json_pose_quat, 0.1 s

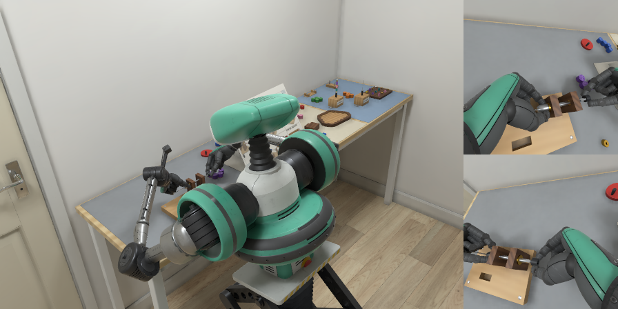R 537 -177 877, -22 74 -63, 93 -3 -36, 4, tips 15 33 125, 16 59 126, 6 44 64, -10 42 57, -22 41 52. L 536 -51 880, -26 -73 -63, -93 1 37, 3, tips 15 -34 124, 16 -59 125, 7 -45 63, -10 -43 56, -22 -42 51. Base. Camera -600 697 1773, 65 -57 -50, -69 -72 -6
{"right": {"position": [0.537, -0.177, 0.877], "rotation": [0.396, -0.697, -0.575, -0.165], "gripper": 0.004, "thumb": [0.015, 0.033, 0.125], "index": [0.016, 0.059, 0.126], "middle": [0.006, 0.044, 0.064], "ring": [-0.010, 0.042, 0.057], "little": [-0.022, 0.041, 0.052]}, "left": {"position": [0.536, -0.051, 0.880], "rotation": [0.400, 0.687, -0.587, 0.153], "gripper": 0.003, "thumb": [0.015, -0.034, 0.124], "index": [0.016, -0.059, 0.125], "middle": [0.007, -0.045, 0.063], "ring": [-0.010, -0.043, 0.056], "little": [-0.022, -0.042, 0.051]}, "base": [0.000, 0.000, 0.000]}

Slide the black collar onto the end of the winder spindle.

{"right": {"position": [0.536, -0.172, 0.877], "gripper": 0.000, "thumb": [0.016, 0.041, 0.123], "index": [0.017, 0.052, 0.124], "ring": [-0.011, 0.043, 0.057], "little": [-0.021, 0.041, 0.053]}, "left": {"gripper": 0.000, "thumb": [0.017, -0.049, 0.119], "index": [0.019, -0.044, 0.120], "ring": [-0.010, -0.042, 0.056]}}
